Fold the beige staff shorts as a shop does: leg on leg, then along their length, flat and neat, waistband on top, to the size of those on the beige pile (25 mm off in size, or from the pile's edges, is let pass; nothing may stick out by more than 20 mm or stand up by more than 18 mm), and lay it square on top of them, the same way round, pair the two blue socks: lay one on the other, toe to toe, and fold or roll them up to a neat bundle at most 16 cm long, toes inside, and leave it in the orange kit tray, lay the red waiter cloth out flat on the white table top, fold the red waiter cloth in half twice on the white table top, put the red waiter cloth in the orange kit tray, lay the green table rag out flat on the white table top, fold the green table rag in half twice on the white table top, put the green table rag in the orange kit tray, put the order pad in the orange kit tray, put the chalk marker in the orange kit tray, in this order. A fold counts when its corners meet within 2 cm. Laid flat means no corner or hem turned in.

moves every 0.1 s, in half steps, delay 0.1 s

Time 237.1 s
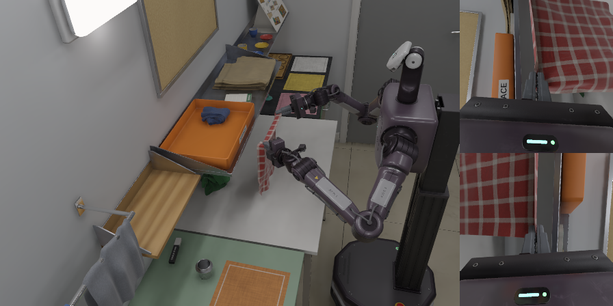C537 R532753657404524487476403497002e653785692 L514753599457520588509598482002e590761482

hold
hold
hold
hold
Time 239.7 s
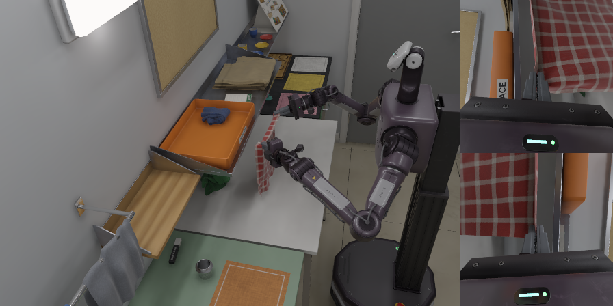C537 R529754658404524487476403496002e652785692 L511754600457520588509598482002e589762484

R458514514 L458514511
R458514514 L458514511
R464512513 L463514510
R470510510 L470510510
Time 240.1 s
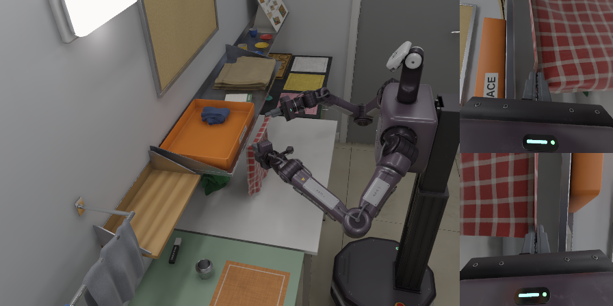C537 R519758661404524487476403496002e647785691 L501757603457520588509598482002e584764490

R481506507 L481506505
R491506506 L490504501
R501506503 L500506500
R507506500 L506508499
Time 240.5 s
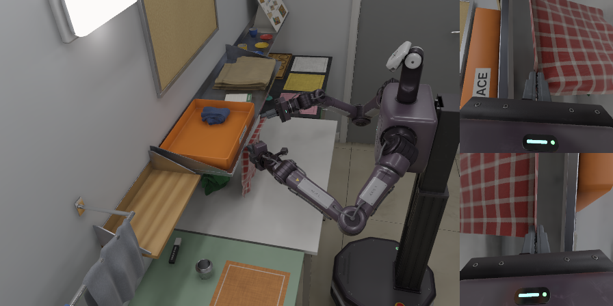C537 R515760662404524486476403496002e644785690 L497759604457520588509598482002e581765494

R517510496 L517512496
R526516492e523510493 L526514492
R537520490501500498500e532512494 L536518487498500499500
R545524488500500496500 L544524485497500498500
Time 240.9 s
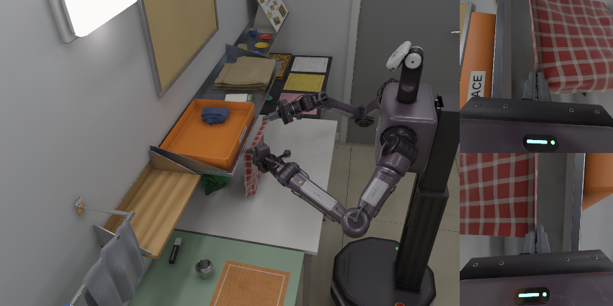C537 R518763661404525487476403496002e648786690 L501763603457521588509598481002e583766492

R551532487500500496500 L549532486494500499500
R553542486501500491500 L554540484492500497500
R559552485502500489500 L560550483491500495500
R564560483503500488500 L565562482487500494500
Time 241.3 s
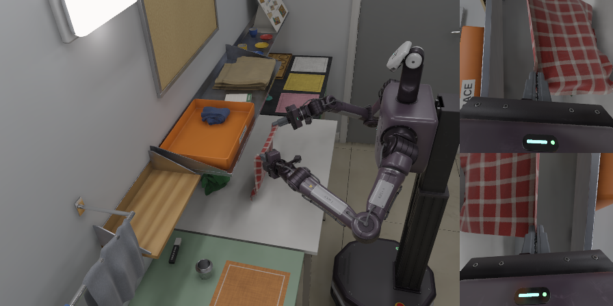C537 R529771658405530487471405496002e658788690 L512771600458526587511597477002e591765485

R571570480501500487500 L569570479485500493500
R573574481501500487500 L573574477485500493500
R574578480502500485500e571492492 L573578477484500492500
R574580480503500483500e567490490 L573580477482500491500
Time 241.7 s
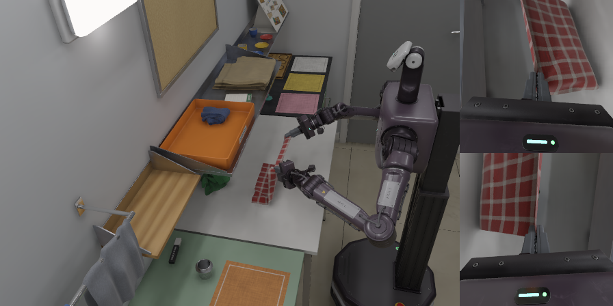C537 R545787654409539487461408495002e675787690 L527787595459537583516593467002e599761477

R571580480504500482500e562484491 L570580478482500491500
R571580480503500480500e559482492 L570580478484500492500
R573578481502500482500 L570580478484500492500
R572578483503500483500 L570576478484500492500
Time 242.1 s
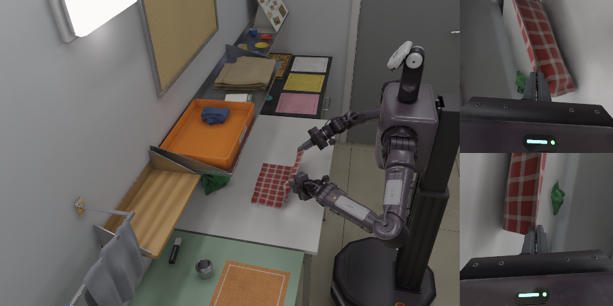C537 R560805649415552488449414493002e689783688 L543805590462550578522587455002e605756472

R567572483503500483500 L568572478484500492500
R563566482502500485500 L562566480485500493500
R556558485503500488500 L554558482489498495500
R550552488502502489500 L547550485490498496500
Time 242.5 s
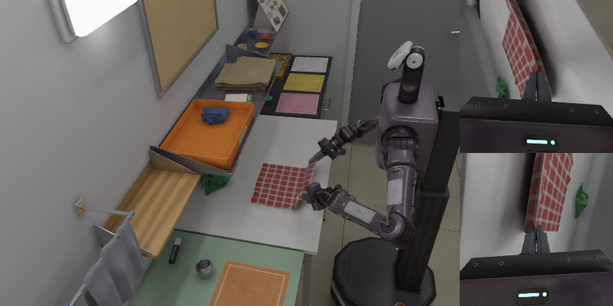C537 R575820645422561488439421491002e700779686 L557820586466560572526580446002e609754470

R539540491 L539540486492500497500
R530528493 L530530490494500499500
R524520496 L521520492
R515512498 L513512494
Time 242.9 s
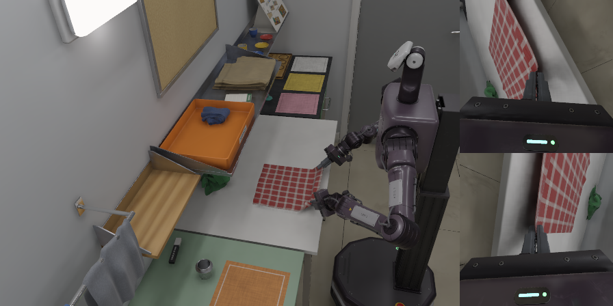C537 R583829642424564489436423491002e705776684 L565829583467564569528577443002e611754469

R508504498 L507504497
L501500498
hold
hold
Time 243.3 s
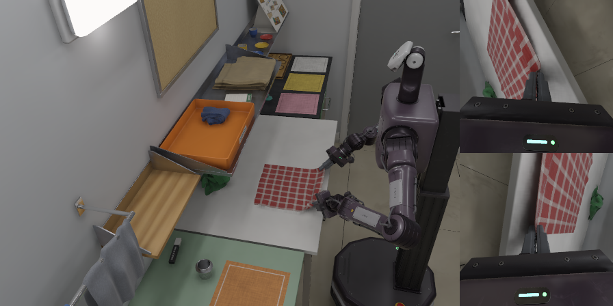C537 R584830642424564489436423491002e707775683 L566830583467564569528577442002e612754469

hold
R496494502500500500514 L498492503500498500518
R493490500500500500518 L496488507500500500532
R493488500 L494486510
R496490500 L494484510499500502540
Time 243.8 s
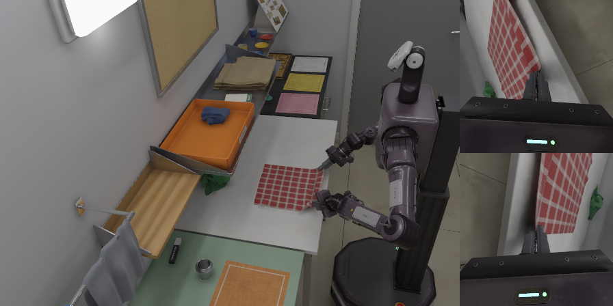C537 R583829642424564489436424491002e706776683 L566829583467564569528577442002e612754469

R497492501 L496484510500498500529
R498496499 L496486510
L497490508500500500500
L500494504
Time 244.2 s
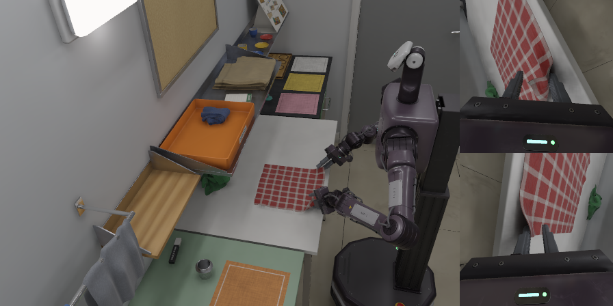C537 R582828642424564489436423491020e705776683 L564826585467564569529577443046e611756469

hold
hold
hold
hold
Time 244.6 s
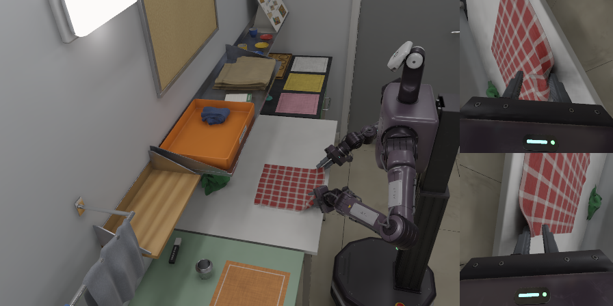C537 R582828642424564489436423491020e705776683 L564825586466564569528577442046e611756470

R502498501
hold
hold
hold
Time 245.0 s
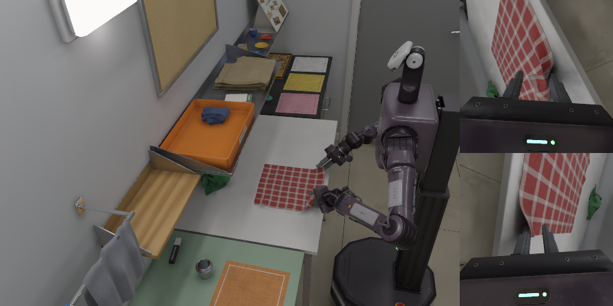C537 R582828642424564489436423491020e705776683 L564825586467564569528577442046e611756470

hold
L503496502485500493508
L506494501473500486514
L504494500467500484500
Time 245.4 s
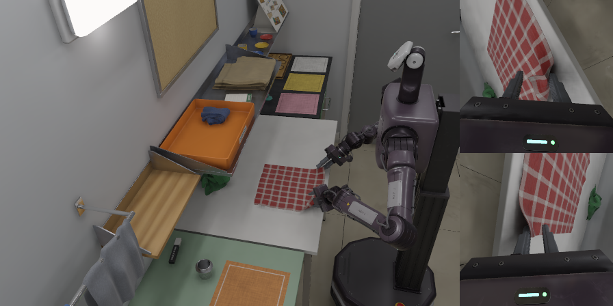C537 R582828642424564489436423491020e705776683 L565825586469570564531571437046e610757470

L504500498466500483516
L503504495466500483500
L504506493467500484500
R507498500 L504508493467500484500e425538579
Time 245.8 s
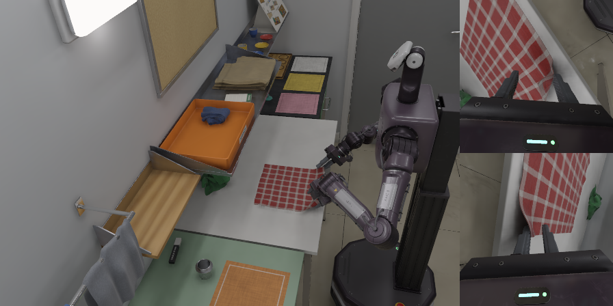C537 R582828642424564489436423491020e705776683 L565825586478587545538550422062e602768480

R512498500 L506510494467502484500e414516578
R518500502 L505510491471502487500e411478560
R521500504 L507508485475500487500e419446537
R524498503501500498500 L513506471480498490500e445444513
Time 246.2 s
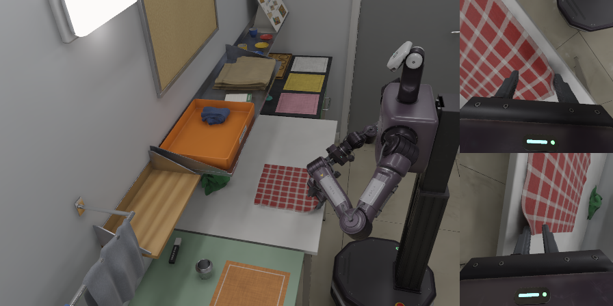C537 R585828642424565489436424491020e707774684 L566828584488596524542527413062e585770494

R525498501 L520506460485500493500e473456495
R525498501500500496500 L525504456491500495500e494464480
R523498500500500496500 L523502455495500497500e506464468
R521498501500500496500 L523500455e512462462
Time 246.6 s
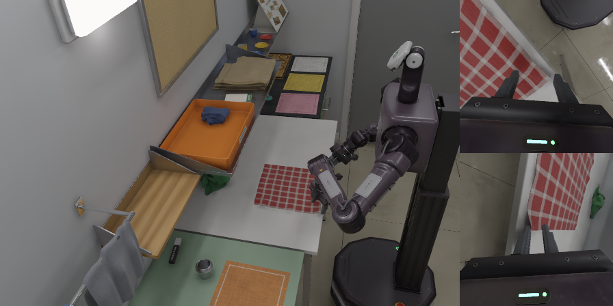C537 R590828643426566489434425491020e710770686 L570829576493599515543517411062e578760494

R515496502500500496500 L523498460500500500497e516464463
R511494502500500496500 L517496468500500500497e513470471
R506492501502500497500 L512494477e510476480
R504496500 L507496488
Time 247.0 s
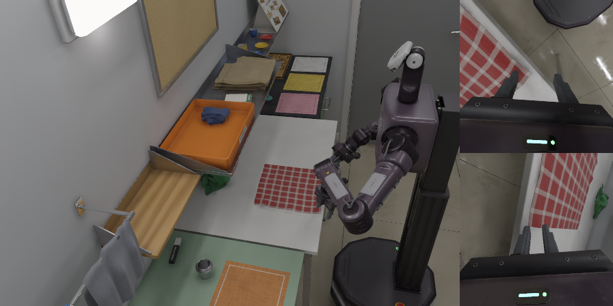C537 R593827643428569490432427491020e711767688 L574829568493599514543516411061e581752486

hold
hold
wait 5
R501500498 L500500500
hold
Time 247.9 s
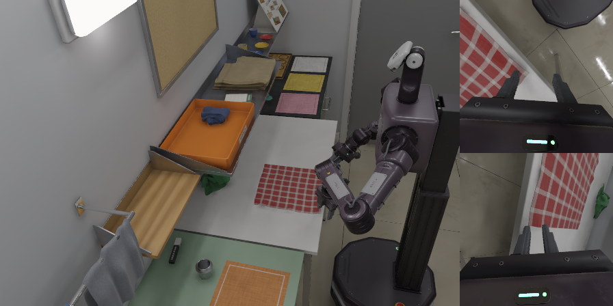C537 R593827643428569490432428490020e711766688 L574828567493599514543516411059e581751484

hold
hold
R503494499 L501494498
R503484499e501488498 L501484498e500484500
R502470501e500472496 L500470500e499470502
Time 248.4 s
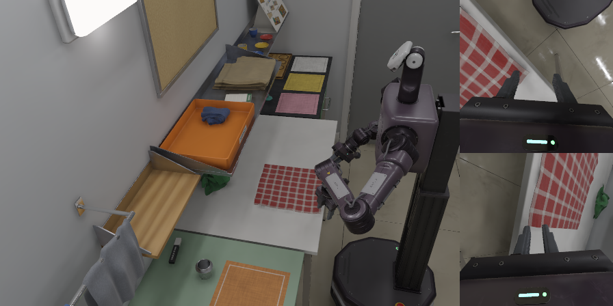C537 R593826643428569490432428490020e711767688 L574828567493599514543516411059e581750484

R501458498e498462499 L502458501e499460502
R503450499e498456503 L503448499e497456501
R503452499e498458503 L503452499e497458501
R503460499e497462501 L500460500e499462502
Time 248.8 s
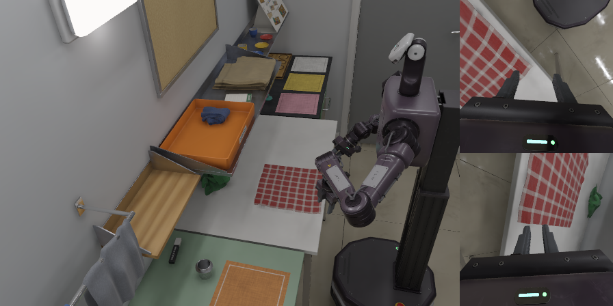C537 R593816643428569490432428490020e711758688 L574818567493599514543516411059e581742484

R500460500e498462499 L502460501e499462502
R501456498e498460499 L503458499e500458500
R503458499e500460500 L503458499e500458500
R503460499e500462500 L501460498e500460500
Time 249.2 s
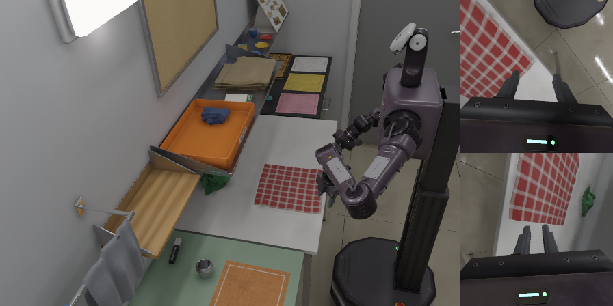C537 R593807643428569490432428490020e711749688 L574809567493599514543516411059e581733484

R503462499e498464499 L502462501e499462502
R501466498e499466497 L502466501e499464502
R500480500e499474494 L503478499e502472501
R502492501e499488497
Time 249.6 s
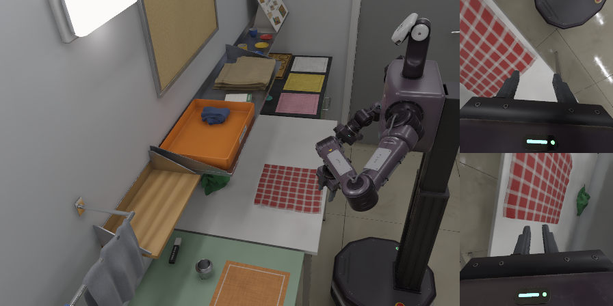C537 R593799643428569490432428490020e711741688 L574801567493599514543516411059e581724484

Re500498500
hold
hold
L500498500
R501498498498500499526 L500498500500500500487
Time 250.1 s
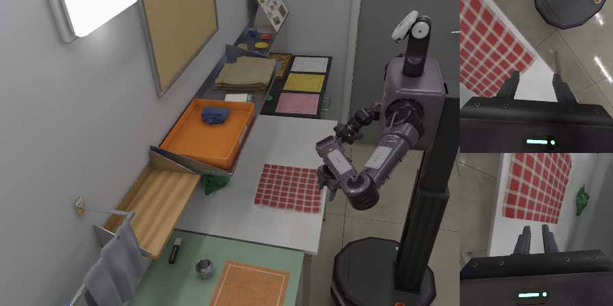C537 R593799643429569490432428490020e711739687 L574801567493599514543516411059e581723484

R497498501499500497500 L496498502500498500500
R492500502499502494500 L491500506501494498500
R483502501497504489500 L485502509500488496500e485496512
R474506500496506483500 L475504513500482496500e480494518
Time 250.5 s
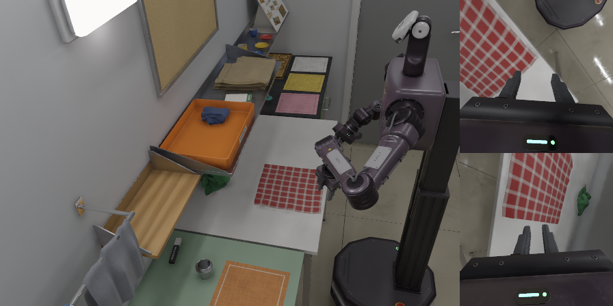C537 R592799644430571490430429491020e709741688 L573801567494599514545516412046e581723485

R465510504494508480500 L468506518501478494500e479500522
R459512505493510477500 L462512519501476494500e480504525
R458516507494510475500e402576479 L459516521501474494500e475498529
R456520506494510472500e376570484 L457518523501472491500e474500531
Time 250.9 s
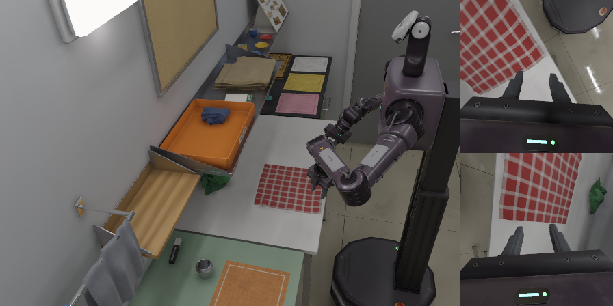C537 R584802644441580490420440499046e698753685 L566803571496599514559514421046e576723490

R453526508493510470500e359564474 L455522524501470491500e478508531
R451528507493510470500e353544475 L454526525503470492500
R451532503491510469500e357516496 L453528523503470492500
R451534503491510469500e363484523 L455530524501468491500
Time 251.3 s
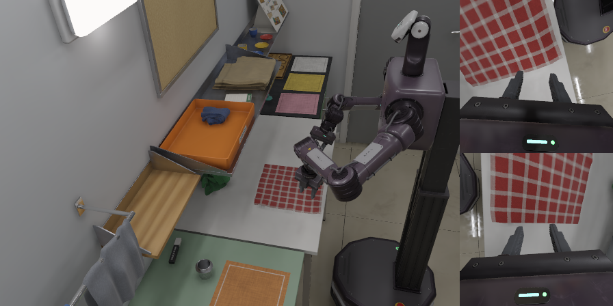C537 R573807646458590490409458508046e670766681 L555808577499599514576510436046e571724497

R452536505493510470500e371458540 L454532525500468493500
R454538509493512470500e383450533 L454534525501470494500
R456538510492512471500e399456511 L457534523501472494500
R459532505493510477500e413464496 L462532519501474494500
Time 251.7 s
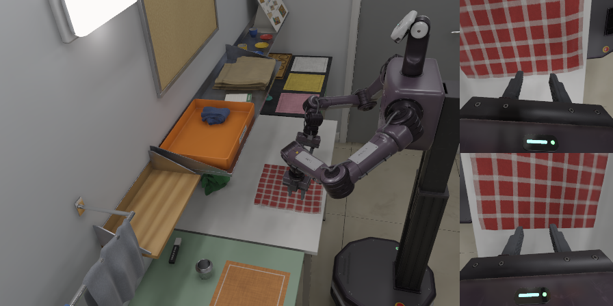C537 R561816647479597487403481518046e642759687 L544816582502599515590505456046e568729505

R467526503495508481500e430468492 L469526516501478494500
R477522502495506485500e443472490 L478520512500484496500
R485514502496504491500e460480492 L486512508501490498500
R492506502499502494500e475486494 L494506506500494500500
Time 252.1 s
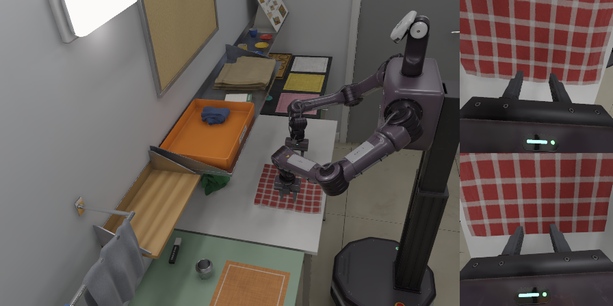C537 R554822648494598483403498524046e627752686 L537822586505599516596500472046e566732512

L499502502
R501500498
R503500499
hold
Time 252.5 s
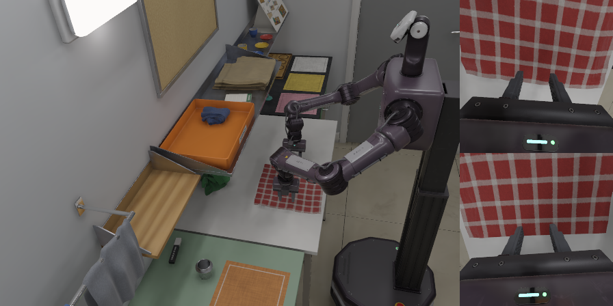C537 R552824649496598483403501525046e624750686 L536824587505599516597500474046e566732513

R503502499 L502502501
R506520499500502500500e499496502 L502518501
R508536498e498496503 L503534499500502500500
R504534500e498500499 L504534500
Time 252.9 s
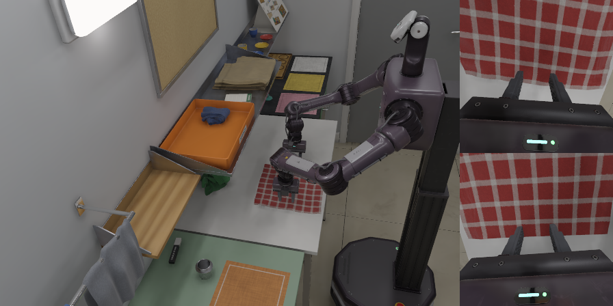C537 R553826648496598483403501526046e624750686 L536826587504599516597500474046e566733514

R503526499e499502494 L503528502
R503518499 L503520499
R503512499 L503512499
R503504499
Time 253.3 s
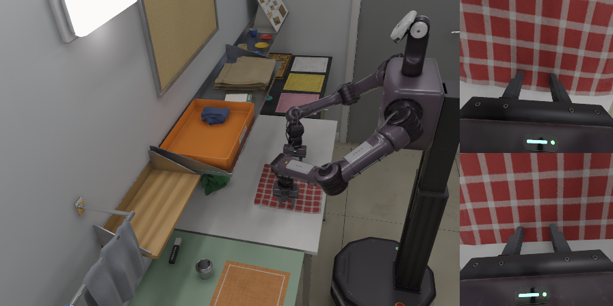C537 R553832648496598483403501526046e624750686 L536832587505599516596500474046e567736516

hold
hold
R503502499500500500492 L503504499500500500492
hold
hold
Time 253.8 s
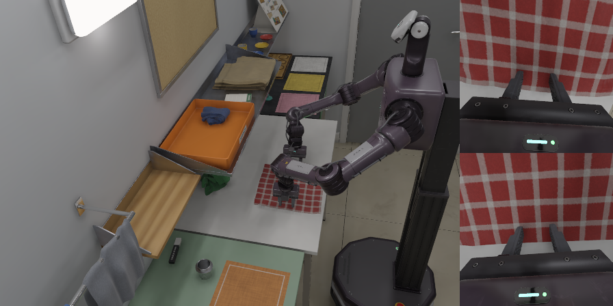C537 R553833648496598483403500526046e624751685 L536832587504599516596500474046e567736516

hold
hold
hold
R503502499500500500492 L503504499500500500492
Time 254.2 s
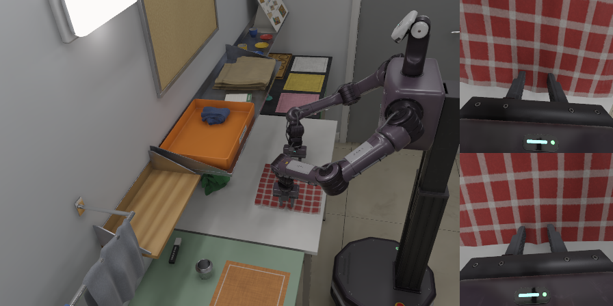C537 R553833648496598483403500526038e624751685 L536832587504599516596500474038e567736516

hold
hold
hold
R503502499500500500492 L504504498500500500492
hold
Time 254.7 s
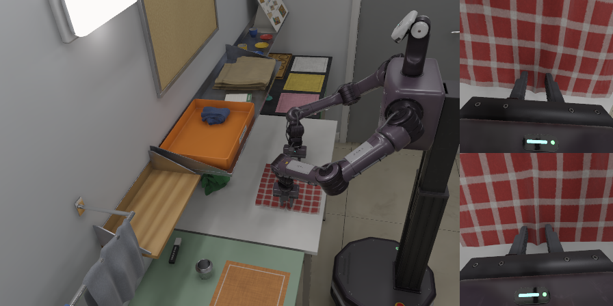C537 R553833648496598483403500526024e624751685 L536832587504599517596500474024e567736516

hold
hold
R502502501500500500492 L501504498500500500492
hold
hold
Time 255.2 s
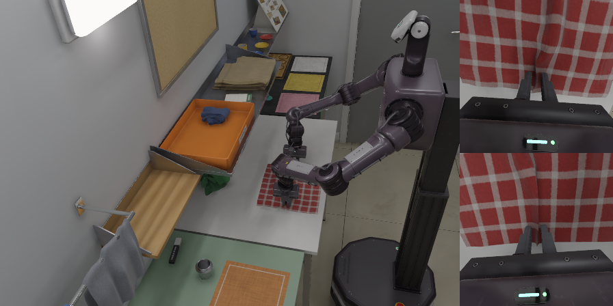C537 R553833648496598483403501526015e624751685 L536832587504599517596500474015e567736516

hold
R503502499500500500493 L504504498500500500493
R503502499500500500493 L504504498500500500493
R503502499500500500495 L504504498500500500495
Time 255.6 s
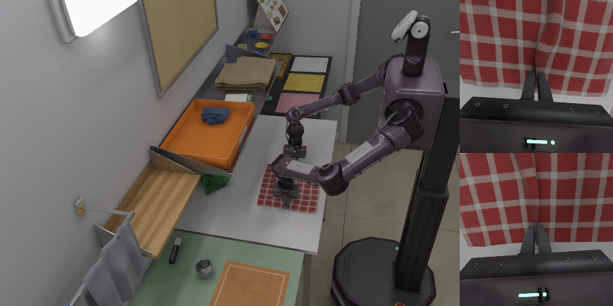C537 R553833648496598483403501526005e624751685 L536832587504598517596501474005e567736516

hold
hold
hold
hold
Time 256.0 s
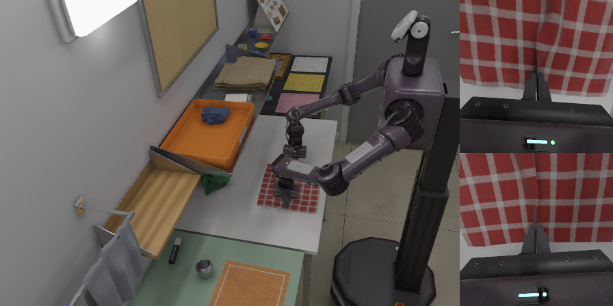C537 R553833648496598483403500526002e624751685 L536832587504598517596501474002e567736516

L501504498
hold
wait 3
R503496499 L502498497
R502490501 L502490497
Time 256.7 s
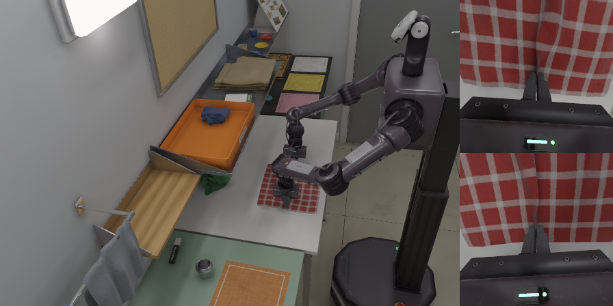C537 R553833648496598483403500526002e624751685 L536832587504598517596500474002e567736516

R502478501 L503478499
R503464499e494486510 L503466499
R503452499e488474519 L503454499
R503446499e485466521 L503444499
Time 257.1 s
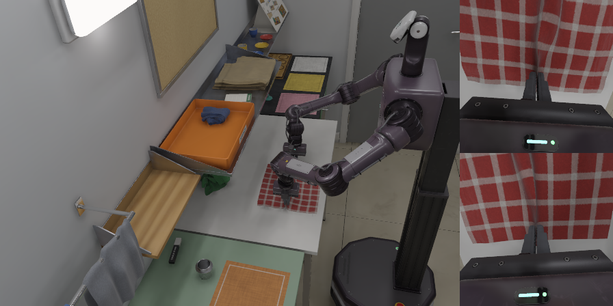C537 R553828648496598483403500526002e624749687 L536828587504598517596500474002e567734514

R503440499502500501500e484460523 L503440499
R500436500501500503500e485454528 L501436498501500503500
R498434499500500507500e490452531 L503434499503498507500
R497434498502500513500e497454531 L501434498503496511500
